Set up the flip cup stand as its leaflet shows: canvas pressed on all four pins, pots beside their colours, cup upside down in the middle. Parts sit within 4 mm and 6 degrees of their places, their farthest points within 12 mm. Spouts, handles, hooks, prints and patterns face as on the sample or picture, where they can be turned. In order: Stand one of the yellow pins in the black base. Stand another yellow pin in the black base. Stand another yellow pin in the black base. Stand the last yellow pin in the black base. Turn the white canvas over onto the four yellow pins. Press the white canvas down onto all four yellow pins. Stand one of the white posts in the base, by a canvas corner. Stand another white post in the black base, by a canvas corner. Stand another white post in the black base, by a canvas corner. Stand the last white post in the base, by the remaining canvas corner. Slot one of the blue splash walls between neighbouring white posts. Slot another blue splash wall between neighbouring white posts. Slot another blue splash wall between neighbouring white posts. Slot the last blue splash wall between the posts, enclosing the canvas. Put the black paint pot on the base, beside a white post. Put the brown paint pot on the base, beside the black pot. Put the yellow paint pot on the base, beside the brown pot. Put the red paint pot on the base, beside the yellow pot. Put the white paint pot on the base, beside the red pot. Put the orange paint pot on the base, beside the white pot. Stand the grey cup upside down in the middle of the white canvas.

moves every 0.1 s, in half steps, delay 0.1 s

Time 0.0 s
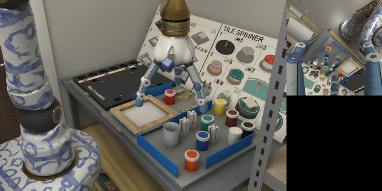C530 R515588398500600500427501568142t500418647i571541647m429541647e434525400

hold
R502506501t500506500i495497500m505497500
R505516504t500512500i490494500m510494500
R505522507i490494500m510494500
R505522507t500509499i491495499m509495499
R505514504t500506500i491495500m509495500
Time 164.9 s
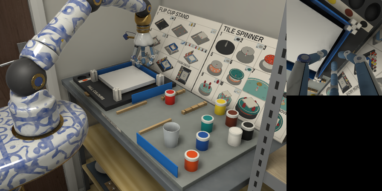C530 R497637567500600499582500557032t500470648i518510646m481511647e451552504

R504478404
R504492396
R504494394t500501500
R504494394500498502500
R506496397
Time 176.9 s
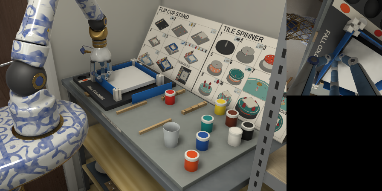C530 R452644540500600498583501556000t500491646i505504646m494504646e434525485

Rt500499500i501501500m499501500
Rt500499499i501501499m499501499
R500498500t500498499i502501499m498501499
Rt500495500i505502500m495502500
Rt500495500i506502500m495502500
Rt500498501i505502501m495502501
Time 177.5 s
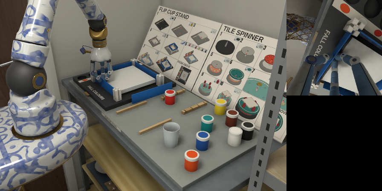C530 R452644540500600498583501556007t500487646i508506646m491506646e434525485

hold
hold
R500498500i502500501
hold
R500498500m499500500
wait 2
R500484500t500498500i502501500m498501500
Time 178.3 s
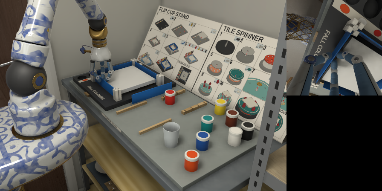C530 R452644540500600498583501556016t500484647i514508647m486508646e433525485

R502468499500498500500t500493500i505504500m494503500
R512454494500490500500
R525446491500478502500
R534460487500470502500i502501500
R538480486500464500500
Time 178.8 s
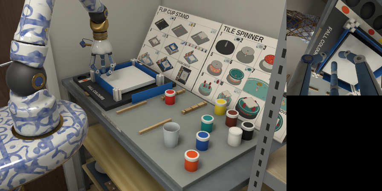C530 R455634539499600498577502563027t500478647i518511647m481511646e432522479

R541492485500462500500
R542496485502462500500
R542498485502462500500
R542498485500462500500
R541500485500462500500
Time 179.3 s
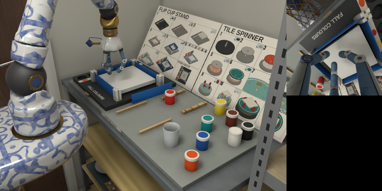C530 R466631535500600499551501586029t500478647i519511647m480511647e437522475

R541500485500464500500
R542500485500464500500
R542502485502462500500
R541502485502462500500
R541502485500462500500
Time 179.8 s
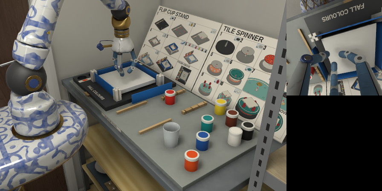C530 R477632531499600499517501599029t500478647i519511647m480511647e443523473

R541504485500462500500
R541506485500462500500
R541506485502462499500
R540506487502462499500
R541508485500464500500
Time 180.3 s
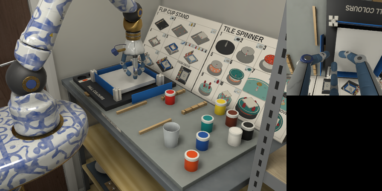C530 R489633526500600500481500598029t500478647i519511647m480511647e450526471

R541514485500464500500
R538522486502466500500
R531532489502470500500
R522538493500480498500
R509538496500490498500
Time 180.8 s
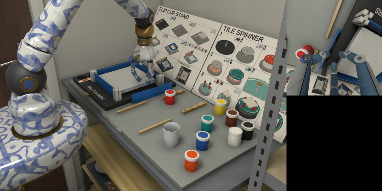C530 R499638523499600500450500586029t500478647i519511647m480511647e458530469

R502524499
hold
hold
hold
R503514495
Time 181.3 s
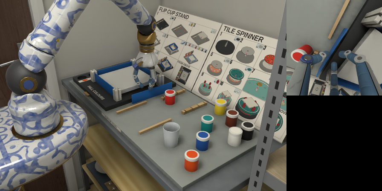C530 R501643522500600500446500584029t500478647i519511647m480511647e461532470

R506528491
R506528493
R502518499
R500508500
R500502500
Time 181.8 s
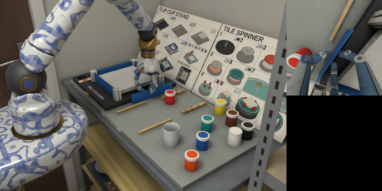C530 R502649521500600500446500584029t500478647i519511647m480511647e463535471

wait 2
Rt500506500i495497500m504498500
hold
Rt500506500m504498500
Rt500506500i495497500m504498500
Rt500506500i495497500m504498500
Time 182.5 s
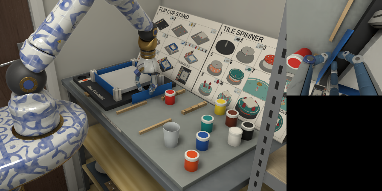C530 R502649521500600500446500584020t500483647i515509647m484509647e463535471

Rt500506500i495497500m504498500
Rt500506500i495497500m505497500
Rt500506500i495497500
Rt500501499i494496499m505497500
Rt500502498m501499499
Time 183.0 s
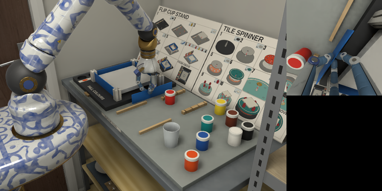C530 R502649521500600500446500584007t500490648i510506648m489507647e463535471

Rt500512493i486491491m513492492
Rt500523486i477485481m523486482
Rt500529481i471481472m529482475
Ri473481474m526483477
hold
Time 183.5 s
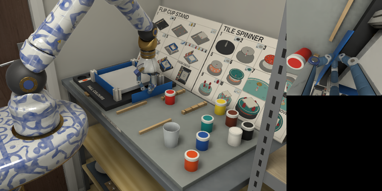C530 R502649521500600500446500584000t500492646i505505646m494505645e463535471

Rt500526483m525482478
Ri474480475
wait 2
R500478500
R498454501
R485436503i475479474m524481478
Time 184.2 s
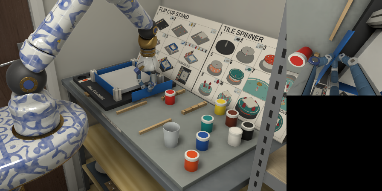C530 R502646521500600500446500584000t500493646i505505646m494505645e462534471

R472426506499498498500
R456422510499496496500
R445426514499494496500
R450454513500494498500
R461486509500496500500
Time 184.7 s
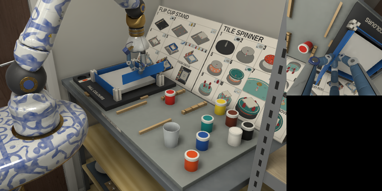C530 R491626524504600500443502582000t500492646i505505646m494505645e449524466

R478514505t500526482i476478475m523481479
R491530502
R500522500500500500500
hold
hold
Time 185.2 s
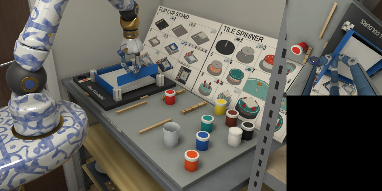C530 R487630525504600500442502582000t500492646i505505646m494505645e448523467

R500500500
hold
R500504498500500498500
R501508496501500496500t500527482i477478476m522481480
R500510498
R500510500
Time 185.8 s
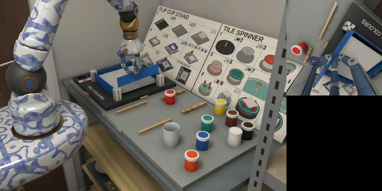C530 R487631524505600500442503582000t500492646i505505646m494505645e447523467

R500510500
R498506500
R496504499500498502500
R498506500497498503500t500527481i477477476m521480480
R502508500497500503500
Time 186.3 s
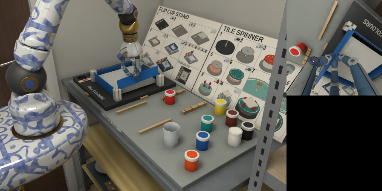C530 R487633524505600500442503581000t500492646i505505646m494505645e448524468

R502506500497504503500
R502504499
R502504499500502502500
R500506498500502502500i478477476m520480481
R500506500500500502500
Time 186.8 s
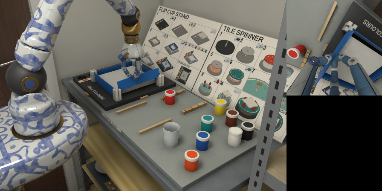C530 R487635524502600498443503582000t500492646i505505646m494505645e451525469

R500506502
R500502502500498500500
R500500500
hold
Ri479477477m519480482
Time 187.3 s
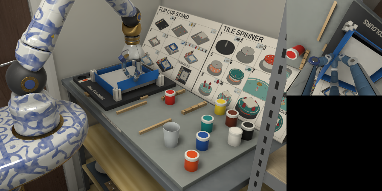C530 R487636524501600498443502582000t500492646i505505646m494505645e451526470

R500502500
R500512500
R500522500500500502500
R500528500
R500528500
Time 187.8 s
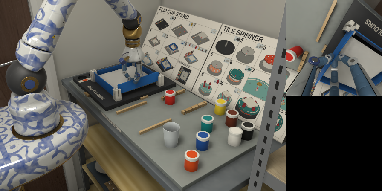C530 R487640524500600498443502582000t500492646i505505646m493505645e453527471

R500522500
R500514500t500528480i480476477m518480482
R500508500
hold
hold
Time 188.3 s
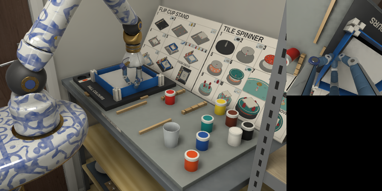C530 R487645524500600498443502582000t500492647i505504646m493504645e455529473

Rt500526482i479480479m518484484
Rt500512493i490491492m508492494
R500498500t500499500i501500500m500499500
Rt500499500i501500500m499500500
Rt500499500i501500500m499501500
Rt500499499i501501499m498501499
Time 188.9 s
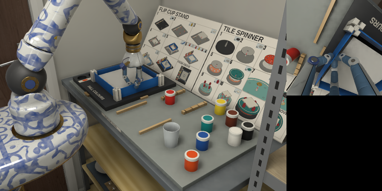C530 R487644524500600498443502582004t500489647i507506647m492506645e455529473

Rt500497499i503501499m497501499
Rt500494499i507503500m495502501
Ri508502501
Rt500497500i505501501
Ri504501501m498501501
Rt500501500m498501501
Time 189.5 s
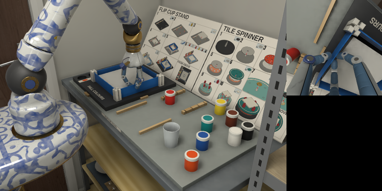C530 R488644524500600498443502582014t500483646i513507646m488507646e455529472

R500498500
Rm497501502
R500498500
Ri499500500
Ri499500500
hold
Rt500498500i501501500m498502500
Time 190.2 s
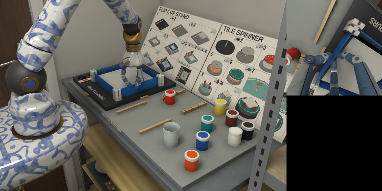C530 R488644524500600498443502582016t500484646i514508647m486507647e455529472

R500490500t500493500i506504500m493506500
R500476500t500487500i511506500m486510499
R510456492t500484500i514508500m485509499
R525438481502502499500m490505500
R547446464505506497500
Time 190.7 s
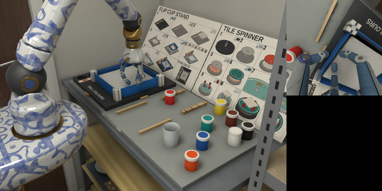C530 R488639524501600498443502582039t500473646i522513646m476515646e453527470

R570472447505508497500
R582490439505508497500
R585498436507508496500
R585498436508508494500
R582498437506508493500
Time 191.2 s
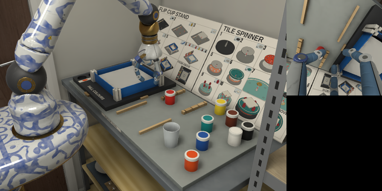C530 R507631510504600503448499586051t500466646i529517647m471517647e455525460

R582498437505508495500
R582500437505508495500
R585500436506508493500
R583502435508508494500
R582504437507508496500
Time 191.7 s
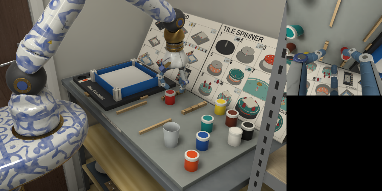C530 R530631492509599508455497589051t500466646i529517647m471517647e463529452

R584504438507508496500
R584504438508508494500
R582504437506508493500
R582506437505508495500
R584508438507508496500
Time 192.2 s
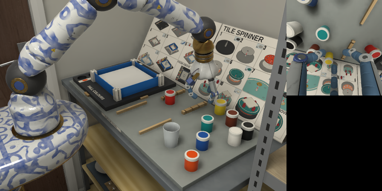C530 R553632475513598514461492592051t500466646i529517647m471517647e474539443

R584508438508508494500
R582508437508508494500
R577512442507508496500
R569518450505508495500
R549526464503506495500
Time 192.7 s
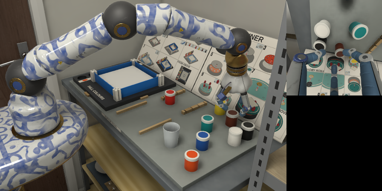C530 R576634458517596520468486594051t500466646i529517647m471517647e486557436

R525534481
R510526494
hold
hold
hold
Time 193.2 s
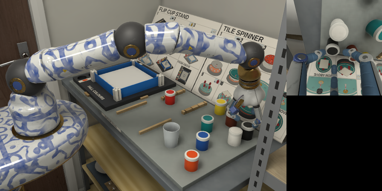C530 R583640453520596521470486594051t500466646i529517647m471517647e491567435

R498518491
R495534485500502500500
R497534487
R499526496
R498514500
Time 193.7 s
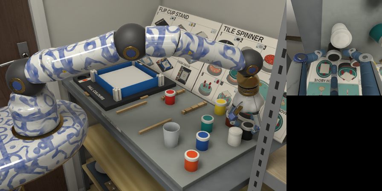C530 R583646450520596521471486595051t500466646i529517647m471517647e491568433

hold
hold
hold
Rt500502500i498499500m503499500
Rt500504500i496498500m505498500
hold
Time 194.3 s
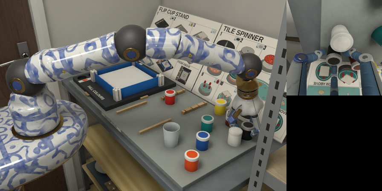C530 R583647450520596521471486595050t500467646i528516647m472516647e491569433

Rt500504500i496498500m504497500
Rt500504500i496498500m504497500
Rt500504500i496498500m504497500
Rt500499500i496497500m500499500
Rt500502500i497498499m504498499
Rt500507497i491495496m510494495
Rt500511496i489494495m514492494
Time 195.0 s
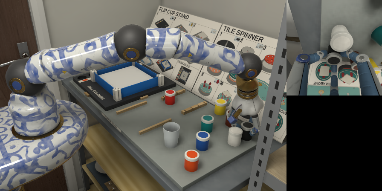C530 R583647450520596521471486595040t500471647i523513647m476514647e491568433

hold
Rt500509497m511493495
hold
hold
R500482500
R502462500
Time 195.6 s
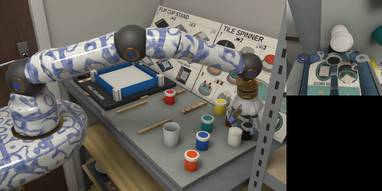C530 R583647450520596521471486595037t500472646i522513646m478513646e491569433

R500440500
R498426501
R493414511
R484416525500498500500
R465442553500496500500
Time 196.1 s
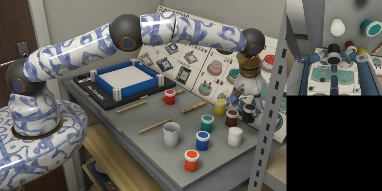C530 R582628452521596521471486595037t500472646i522513646m478513646e488562434

R449470578500494502500t500510497i488493495m512492495
R440486589500494502500t500512496i486492494m514491494
R440494591t500513495i485491492m515490493
R440496591501494502500i485491493
R440496591500494502500
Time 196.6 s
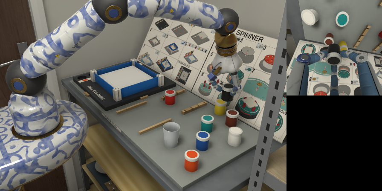C530 R567622474519596521467486593036t500473646i522513646m478513646e479545441

R440496591500494500500
R437496592500494500500t500511496i488492495m513492495
R440496591500494502500t500510497i490493496m511493496
R442496591500494502500t500509497i491494496m510493496
R439496593500494502500
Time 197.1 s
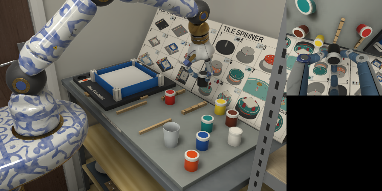C530 R551621499518596522461486591037t500472646i522513646m477513646e471536450

R439496593500494502500
R440498591500494500500
R440498591500494500500
R440498591501494502500
R440500591501494502500
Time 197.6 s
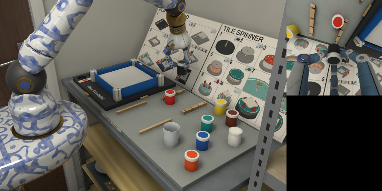C530 R534620525516596522457487589037t500472646i522513646m477513646e465533462

R440502591
R440500591500496500500
R441500593500494500500
R442502591500494500500
R442504591500494500500
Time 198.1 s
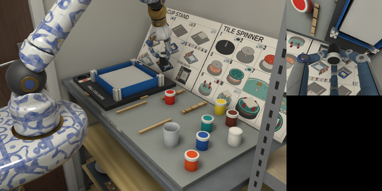C530 R517621550514596523453486587037t500472646i522513646m477513646e461534474

R440502591500494500500
R440502591500494500500
R439502593502494500500
R439504593502494500500
R440504591500494500500
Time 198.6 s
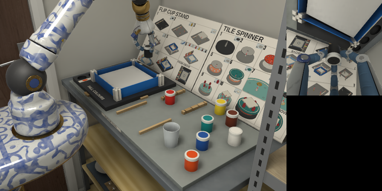C530 R500622576513596524448486584037t500472646i522513646m477513646e457540489

R440502591500494500500
R442504591502494500500
R445518588502494500500
R449536578t500510496i490493495
R468560550502498499500t500512496i488492495m512491495
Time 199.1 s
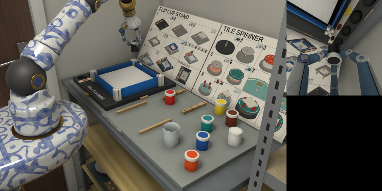C530 R484625600511597524444486582037t500472646i522513646m477513646e451555507

R487574522502498499500t500513495i486491494m514490494
R497564503t500514495i486490493m515490493
R500548500
R500526498t500512496i488492495m512492495
Rt500510496i491494496m509493496
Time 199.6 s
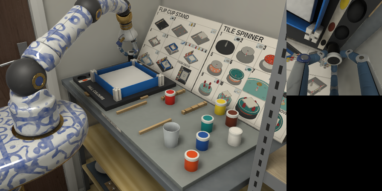C530 R481641605511596524443486581036t500472646i522512646m478513646e449565514

hold
hold
hold
R504502501499502498500
R506506499
R506508499500502498500
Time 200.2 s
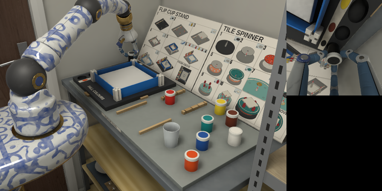C530 R481641605512596524443487581037t500472646i522512646m477513646e449566514

R504508499
R500508500
R500508500
R500508500
R500510498
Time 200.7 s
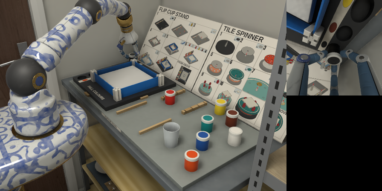C530 R482644605513596524444487582037t500472646i522512646m477513646e449567514

R500510500
R500508500
R498506500
hold
R500502500t500511496i489492495m511492495
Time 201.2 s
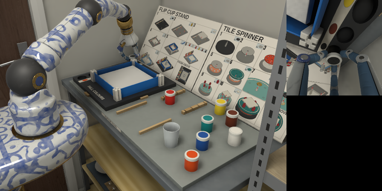C530 R482646605513596524444487582037t500472646i522513646m477513646e449568515

Rt500512495i488491494m513491494
Rt500514495i486490493m515490493
Rt500508497i492494496m509494496
Rt500501500i499499500m502499500
Rt500499500i501500500m499500500
Rt500498500i501501500m499501500
Rt500498500i502501500m498501500
R500500500t500498500i502501500m498501500
Rt500498500i503501500m498501500
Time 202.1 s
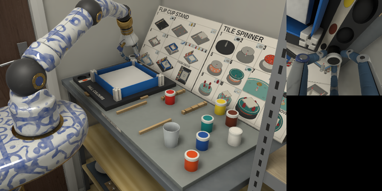C530 R482646605513596524444487582041t500470646i523514646m475514647e449568515

Ri503502500m497501500
Rm498501500
Ri502501500
Rm499501500
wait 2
R500490498t500498501i502501501m499501500
R500480498
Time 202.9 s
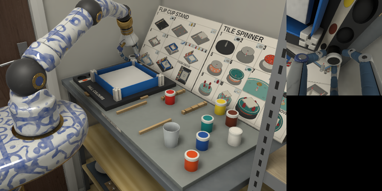C530 R482646605513596524444487582048t500468646i527516646m472516647e449568515

R500470500i501501500
R500460498
R509440488498500500500
R519428472
R537446447498500501500
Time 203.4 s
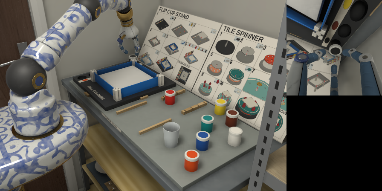C530 R484634603513596524444488582051t500467647i529517646m471517647e449563513

R552474426496500501500
R561490416496500501500
R559494413496500501500
R560496411496500501500
R559496413496500501500
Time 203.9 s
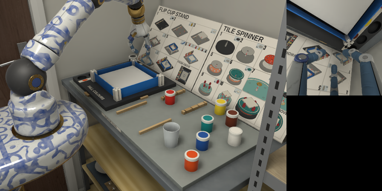C530 R498628582513597521444490582051t500467647i529517646m471517647e456549499

R561496414494500501500
R559496413494500501500
R559496413496500501500
R561496414496500501500
R561498414494500501500
